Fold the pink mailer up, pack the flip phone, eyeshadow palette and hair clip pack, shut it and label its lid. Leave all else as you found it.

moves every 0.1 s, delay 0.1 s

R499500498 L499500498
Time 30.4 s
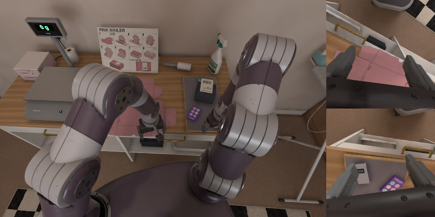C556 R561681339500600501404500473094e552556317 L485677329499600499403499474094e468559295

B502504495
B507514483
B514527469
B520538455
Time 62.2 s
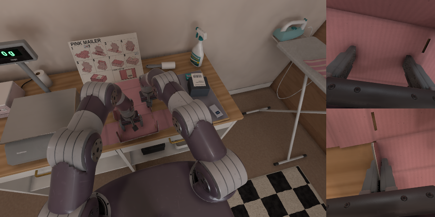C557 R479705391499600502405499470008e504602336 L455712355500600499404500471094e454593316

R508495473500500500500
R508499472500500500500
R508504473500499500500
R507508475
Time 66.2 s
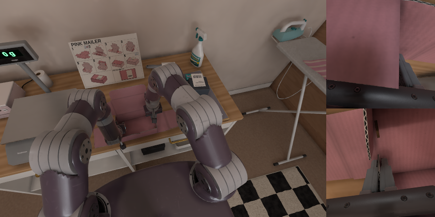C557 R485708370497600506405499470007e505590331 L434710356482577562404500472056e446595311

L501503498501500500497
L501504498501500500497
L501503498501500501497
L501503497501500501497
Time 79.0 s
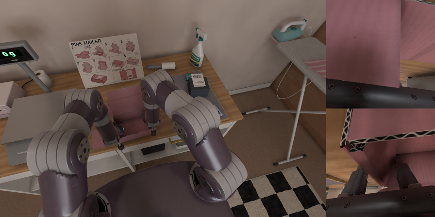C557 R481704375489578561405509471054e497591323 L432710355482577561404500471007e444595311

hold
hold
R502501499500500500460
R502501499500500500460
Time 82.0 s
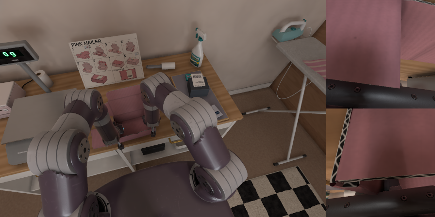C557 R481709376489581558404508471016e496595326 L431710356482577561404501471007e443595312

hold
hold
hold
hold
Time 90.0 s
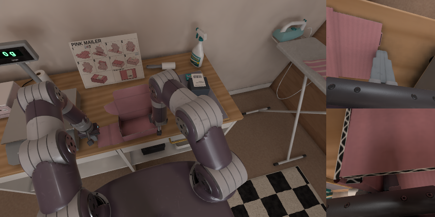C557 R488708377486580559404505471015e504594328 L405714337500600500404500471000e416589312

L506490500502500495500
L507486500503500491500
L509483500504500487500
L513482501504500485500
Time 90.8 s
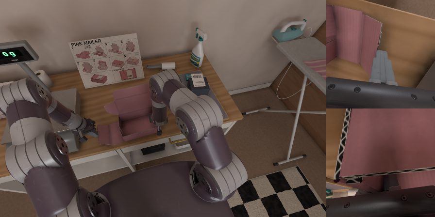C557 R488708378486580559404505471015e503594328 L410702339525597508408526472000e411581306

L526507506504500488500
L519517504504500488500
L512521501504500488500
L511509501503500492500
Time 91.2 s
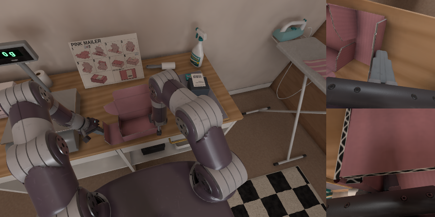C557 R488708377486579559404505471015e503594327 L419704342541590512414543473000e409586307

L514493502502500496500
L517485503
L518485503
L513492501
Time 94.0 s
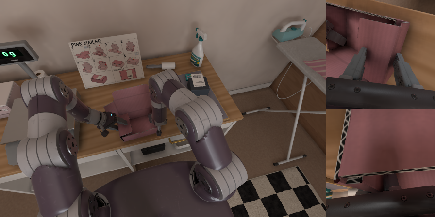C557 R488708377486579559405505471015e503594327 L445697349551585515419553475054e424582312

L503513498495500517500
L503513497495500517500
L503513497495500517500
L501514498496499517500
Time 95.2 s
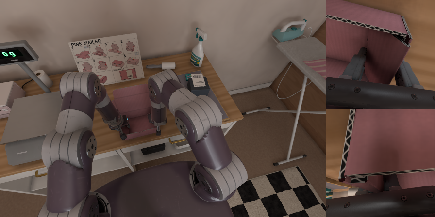C557 R487708377487579559404505471015e502594327 L442708353500597525404507473055e445584316

L492498505514500502500
L494498506516501503500
L495498506514502504500
L496498505512503505500
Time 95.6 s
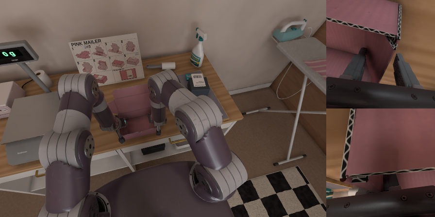C557 R488708377487579559404506472015e502594327 L440707356498590544404510476054e443585316

L496497505510504505500
L496497505509503505500
L497499502505498508500
L498501500501493511500
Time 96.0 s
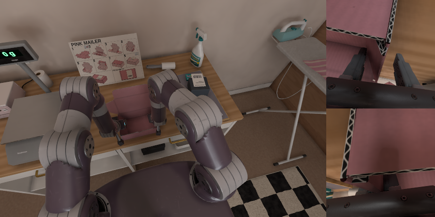C557 R488708377487579559404506472015e502594327 L438706359496581558402507482054e442588317

L500502499500491512500
L501502498499492511500
L500502497499495506500
hold
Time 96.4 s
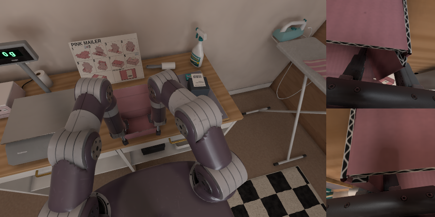C557 R487708377487579559404506472015e502594327 L437705359477578558404492472054e452590317

Le496508492
L499501498499500501500
hold
Le495510492
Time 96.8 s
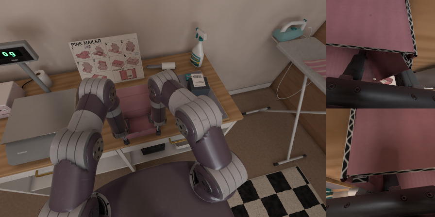C557 R488708377487579560404506472015e502594327 L438706359475578557405491471054e454590317

hold
hold
L500502498500500501460
L500502498500500501460
L498501497500499500471
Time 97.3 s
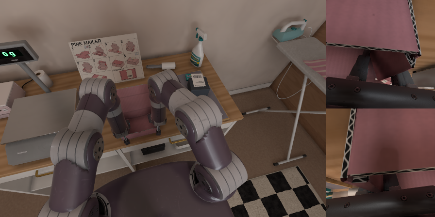C557 R487708377487579559404506471015e502594327 L438706359475578557405490471028e454590317

hold
L498502499500499503500
L498504499499499505500
L498506499498498507494
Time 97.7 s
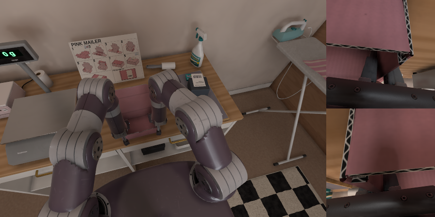C557 R488708377487579559404505471015e503594327 L438706359476579557404491472018e453590317

L498510499
L499514499
L500517499
L500518499
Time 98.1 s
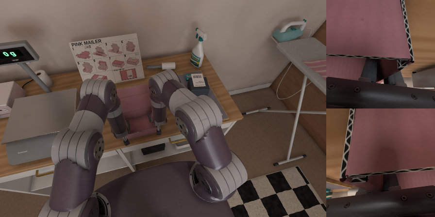C557 R488708378487579559404505471015e503594328 L437708359474579556405488472018e454592319

L500516499500498502500
L501515500501498501500
L501514500502498500500
L501514500503499500500
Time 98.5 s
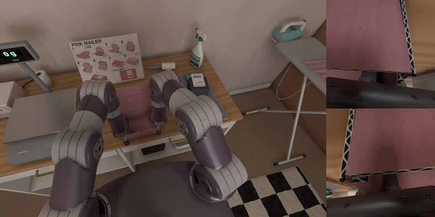C557 R488708379487579559404505471015e503594329 L437709360476580555405491471017e453593319

L501513501
L501512501504500502500
hold
hold
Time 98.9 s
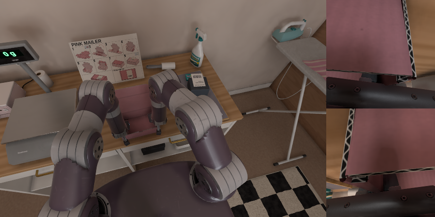C557 R488708378487579559404505471015e503594329 L437710359477580555405493471017e452593319

hold
L501512501503500502514
hold
L501512501
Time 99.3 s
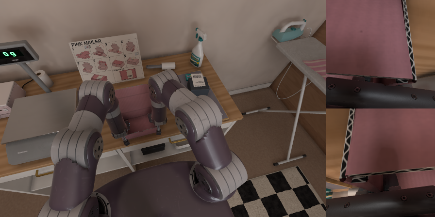C557 R488708378487579559404505471015e503594329 L437710359477581555405493471030e452594319

hold
hold
L500511501
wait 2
R502504498502500499540 L500511501504499503538
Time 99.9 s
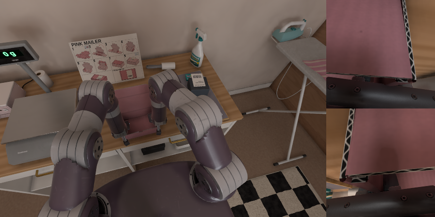C557 R487708378487579559404505471015e503594329 L437710359478581554404493471030e451594319

R502504498502500499540
R502504498502500499540
R502503498501500499515
hold
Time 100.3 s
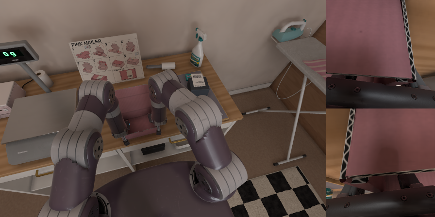C557 R488708378487579560404506471056e502594329 L437710359478581554404492472068e452594319

hold
L500507501
R501500498 L500499501
R501496498500500502500 L501492501504499500500
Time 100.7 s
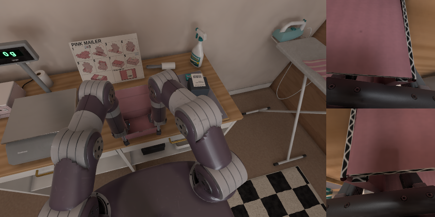C557 R488708378488579559405507471062e502594328 L437710359477581554404492472068e452593319

R501489497497499504500 L502487499502500495500
R501484496495499504500 L502485496500501492500
R500484495494499504500 L502483495498502491500
R501484494493499503500 L502484494496502491500
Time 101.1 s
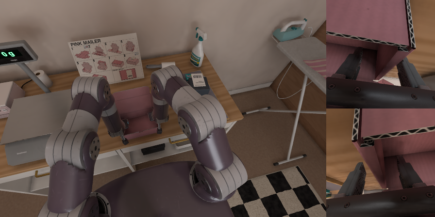C557 R488704376483582555405501470062e505588326 L438705358483582555404499472068e449587316

R503483493491499500500 L502484493494502493500
R503483492490499499500 L502483492492501494500
R502482491490499499500 L503482491491501495500
R504480489489500497500 L502481487489501496500
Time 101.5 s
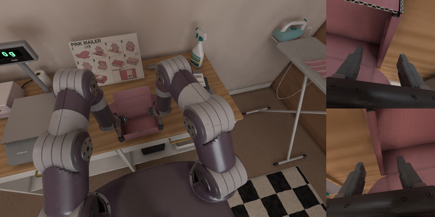C557 R489696374481588544405496468062e510578325 L439697356494588547404508474068e444576312

R507478484486500494500 L503478482485500496500
R511478484485501493500 L499479480483498499500
R512482486486501493500 L498483481484498499500
R510486486487500493500 L501486481486499499500
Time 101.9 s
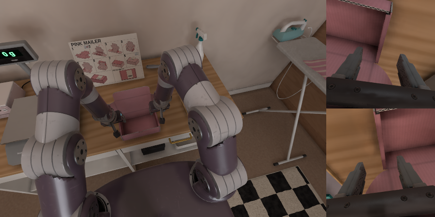C557 R492686369488596526405496470062e513567322 L438687349498596528404507472068e442565306

R519486487486500493500 L497485480486497499500
R531485488485499493500 L488482479486492499500
R541490494489498495500 L483483480489487498500
R549498502494497497500 L478485485493483498500
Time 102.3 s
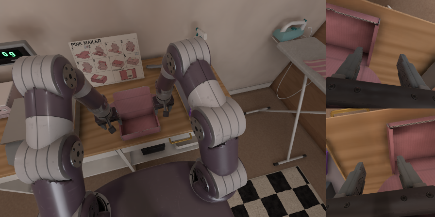C557 R501679364497600506405499470062e517562321 L436680341499600507406502465068e441558301

R553503508497497499500 L476488489496482499500
R553504510499497500500 L475490491498482500500
R553504511500497500500 L475491492499481500500
R553505511501497499500 L475490493500481500500
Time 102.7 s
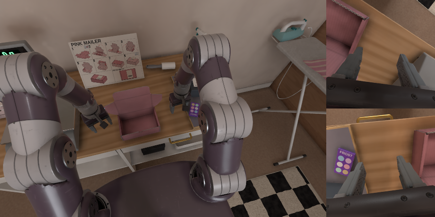C557 R523679366499600499406499465062e530562324 L425674336500600501419500441068e434554297

R553505510501497499500 L476490493500481500500
R553505510500496500500 L476491492500481500500
R553505511500496500500 L477491492500483500500
R554505511501497499500 L478492494500484500500
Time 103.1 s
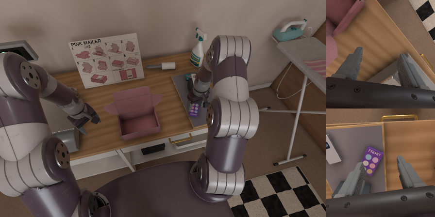C557 R547680372499600499408499461062e545565327 L414669334500600500440501420068e429552292

R554505511501497499500 L485495495500489500500
R553505511501497500500
R549504510501497500500
R543504508500497499500 L501501498
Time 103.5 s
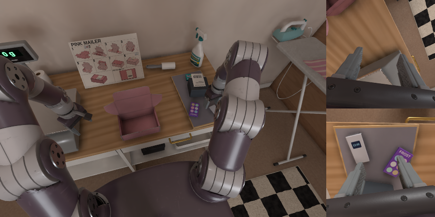C557 R570682377499600500410499456062e559571329 L408666333501600501454501411068e425551290

R528503504
R510502500
hold
hold
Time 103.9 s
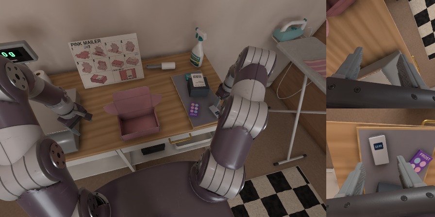C557 R582683379499600499411499454062e565575330 L408666332500600501453501412068e425551290

R500514501501500500504
R500528503
R500536503
R499539500
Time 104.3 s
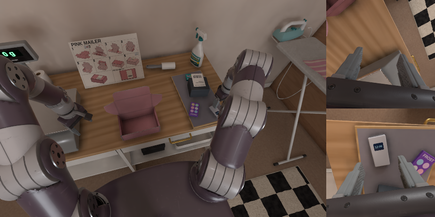C557 R583689381500600500411500454066e566580332 L408667333500600501453501412068e425551290

R499539498
R499535497
R499527497
R499517497
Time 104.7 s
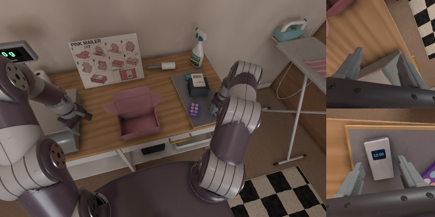C557 R583706381500600499411499454066e567593336 L408667332500600501453501412068e425551290

R499508498
hold
R499505497
hold
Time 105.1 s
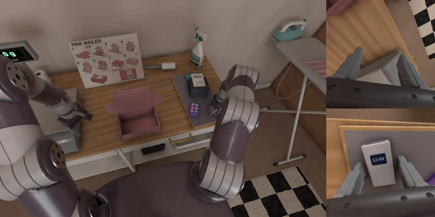C557 R583709382500600501411501454066e567597337 L408667333500600501453501412068e426551291

R499505497499499501497
R499503497
R499501497499500501497
hold
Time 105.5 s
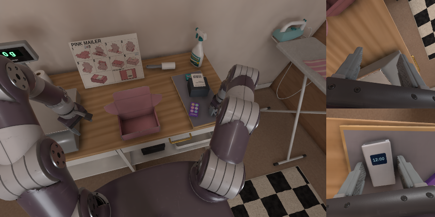C557 R583709382500600501411501454064e567596337 L408667333500600501453501412068e425551291

R499501497500500501497
hold
R499501497500499500497
hold
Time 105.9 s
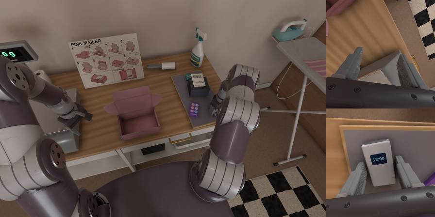C557 R583709382500600501411500454059e567596336 L408667333500600501453501412068e425551290

R499501497499500501497
hold
R499501497500500500497
hold
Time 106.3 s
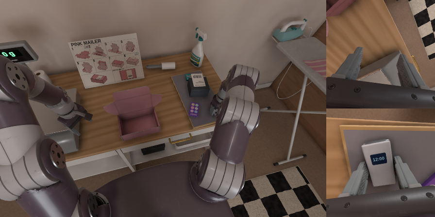C557 R583709382500600500411500454053e567596336 L408667333500600501453501412068e425551290

R499501497500500501497
hold
R499501497500500500497
hold
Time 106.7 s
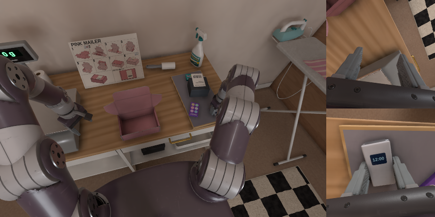C557 R583709382500600501411500454047e567596336 L408667333500600501453501412068e425551290

R499501497499500501497
hold
R499501497500500500497
R499501497500500500497
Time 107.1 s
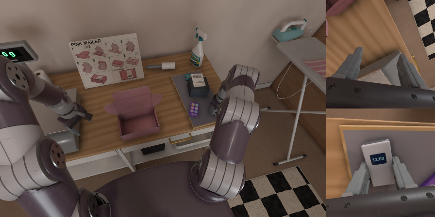C557 R583709382500600500411500454046e567596336 L408667333500600501453501412068e425551290

R499501497500500501497
R500501497500500501497
L499501498
R499501497499500500497 L499500497
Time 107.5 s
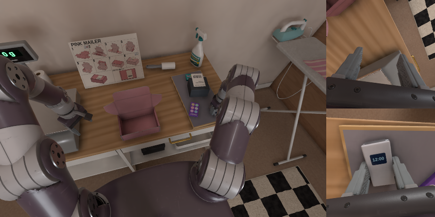C557 R583709382500600501411500454046e567596336 L408667333500600501453501412068e425551290

R499501497499500500497 L499500497
hold
hold
R500488497
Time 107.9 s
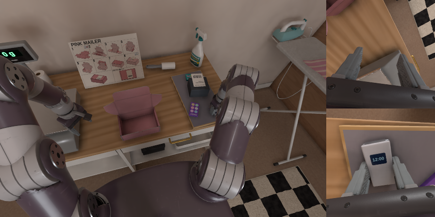C557 R583709382500600500411500454046e567596336 L407666332500600501453501412068e425551290

R500473497
R500457498
R498449498
R491449496500500500497
